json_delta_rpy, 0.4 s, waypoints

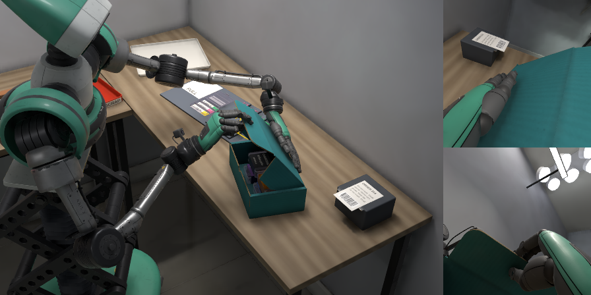R 521 15 240, 97 24 -9, 9 1 100, 0, tips 15 40 124, 23 56 125, 5 54 126, -10 41 57, -21 40 52. L 576 46 99, -53 -56 -64, -82 52 23, 30, tips 55 -104 74, 27 -144 96, 5 -153 101, -18 -144 98, -40 -123 85. Base. Camera 476 -1253 1120, -1 80 -61, 100 2 0

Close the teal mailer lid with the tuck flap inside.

{"right": {"position": {"x": -8.1, "y": -1.6, "z": -19.5}, "rotation": {"roll": 4.3, "pitch": -16.9, "yaw": -0.6}, "thumb": {"thumb_x": 2.5, "thumb_y": 17.5, "thumb_z": -7.2}, "index": {"index_x": -1.0, "index_y": -9.9, "index_z": -4.0}, "middle": {"middle_x": -0.2, "middle_y": -11.2, "middle_z": -5.9}, "ring": {"ring_x": -0.2, "ring_y": 2.1, "ring_z": -1.2}, "little": {"little_x": 0.1, "little_y": 0.8, "little_z": -0.7}}, "left": {"position": {"x": -0.9, "y": -0.1, "z": -0.7}, "rotation": {"roll": 0.0, "pitch": -0.2, "yaw": 0.0}, "grip": 0.30, "thumb": {"thumb_x": 0.9, "thumb_y": 0.2, "thumb_z": 0.0}, "index": {"index_x": 0.0, "index_y": 1.0, "index_z": 2.0}, "middle": {"middle_x": -0.2, "middle_y": -0.2, "middle_z": 1.4}, "ring": {"ring_x": 0.0, "ring_y": -0.1, "ring_z": -0.1}, "little": {"little_x": 0.0, "little_y": -0.1, "little_z": -0.1}}, "base": {"forward": 0.0, "left": -0.1, "turn_left": 0.0}}
